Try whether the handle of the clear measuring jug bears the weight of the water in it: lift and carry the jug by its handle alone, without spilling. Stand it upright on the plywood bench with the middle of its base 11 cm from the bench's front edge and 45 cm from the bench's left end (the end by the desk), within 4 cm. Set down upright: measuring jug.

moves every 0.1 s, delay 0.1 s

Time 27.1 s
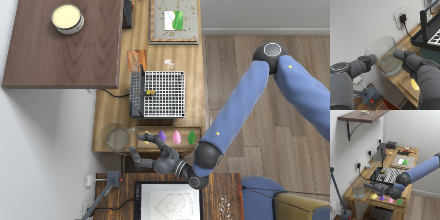C576 R471721266417530546555548568044t500471676i515527678m485550678e596687341

R508512498500508501500m500488500
R508512499501507500500m500488500
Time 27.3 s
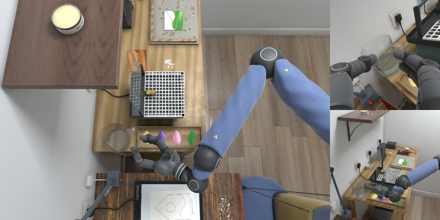C576 R472724265419530551559549565041t500471676i515527678m485542678e595692339

R507511499501507500500i500499500
R507511499500506500500t500511497i500492498m500494498
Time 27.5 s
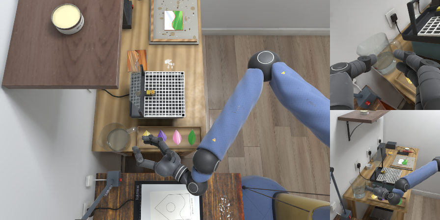C576 R474727266422529555562549562037t500471676i515527678m485536678e594695337

R506509499500505500500t500500501i500501500m500498500
R505509499500504500500t500502500i500499499m500496499
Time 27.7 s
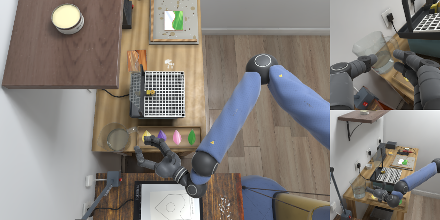C576 R475729266424530559565549559032t500473676i515525678m485531678e593698335

R504507499t500495502i500504501m500497501
R503504500
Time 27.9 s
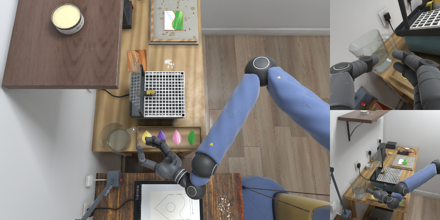C576 R476732266426530561566549557030t500475676i515525677m485530678e592700334

R503501500501501500500
hold
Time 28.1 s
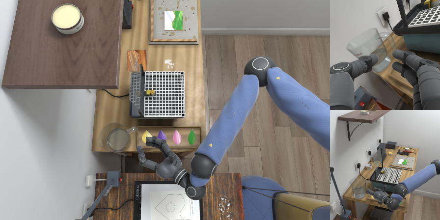C576 R476733266427530561567549557031t500473677i515526678m485528678e592699334

Rt500499500
hold
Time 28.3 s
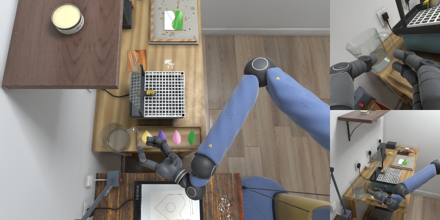C576 R477733266427529562567548556032t500472677i515527678m485527678e592700334

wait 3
R501497499
hold
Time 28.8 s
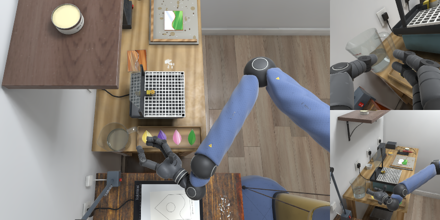C576 R477733266427529562567548556033t500472677i515527678m485527678e592700334

hold
hold
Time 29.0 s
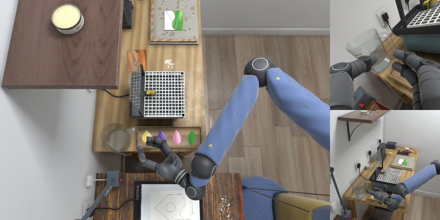C576 R477733266427529562567548556033t500472677i515527678m485527678e592700334

R496504510500502500500
R490508520500505500500
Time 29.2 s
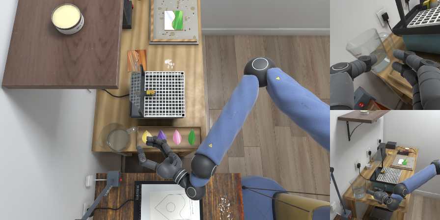C576 R477733266427529562567548556033t500472677i515527678m485527678e592700334

R488510524500506500500
R489508521500505500500
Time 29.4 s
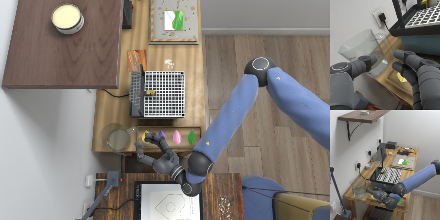C576 R474735272430529565570548553033t500472677i515527678m485527678e592700334

R492506519500503500500
R494504516500502500500
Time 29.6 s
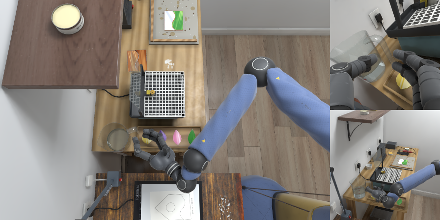C576 R471738276432530567571548551033t500472677i515527678m485527678e592700334

R496502513e501490505
R497501509500501500500e500493503
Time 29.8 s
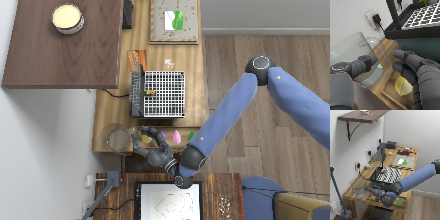C576 R470739280433530568572548550033t500472677i515527678m485527678e592699335

R498500506
R499501504
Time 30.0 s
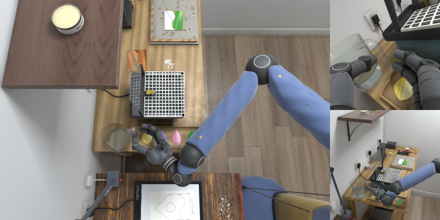C576 R469739282433529569572548549033t500472677i515527678m485527678e592697335

R500499502
hold
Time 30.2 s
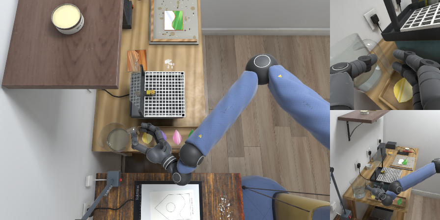C576 R469740283433530569572548549033t500472677i515527678m485527678e593697336

hold
hold
Rt500505500i500495500m500494500
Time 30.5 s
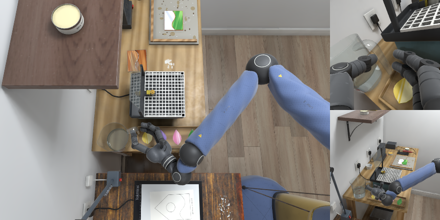C576 R469740283433530569572548549033t500472677i515527678m485527678e593697336

hold
Rt500505500i500495500m500494500
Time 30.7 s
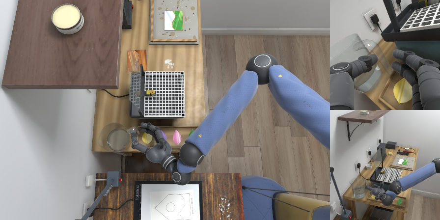C576 R469740283433530568572548549028t500474677i515525678m485525678e593697336

Rt500505500i500495500m500494500
Rt500505500i500495500m500494500
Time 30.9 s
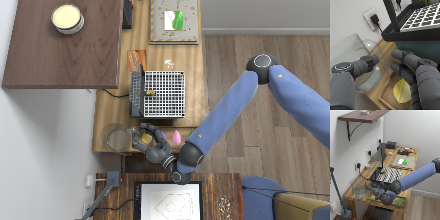C576 R469740283433530568572548549022t500477677i515522678m485521678e593697336

Rt500502500i500495500m500494500
Rt500500499i500495500m500499500
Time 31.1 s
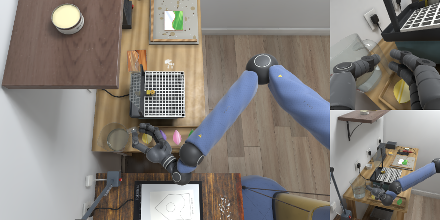C576 R469739283433530568572548549018t500478677i515519678m485519679e593697336

Ri500495500
Ri500495500
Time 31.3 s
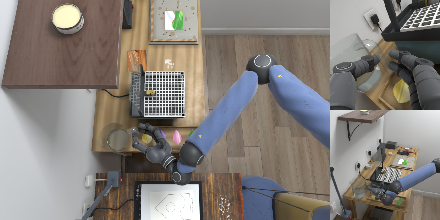C576 R469740283433530568572548549017t500478677i515516678m485519679e593697336

Ri500495500m500499499
Ri500495500
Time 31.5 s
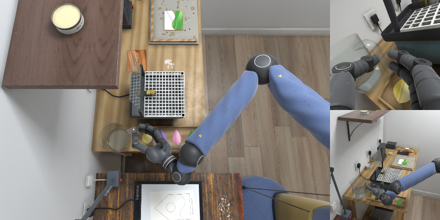C576 R469740283433530568572548549016t500477676i515513678m485519679e593697336

Rt500500501i500495500
Rt500505498i500497498m500495498
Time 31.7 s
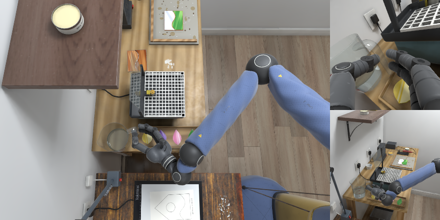C576 R469740283433530569572548549015t500477676i515510678m485519678e593697336

Rt500515494i500490495m500487495
Rt500524489i500484492m500479492
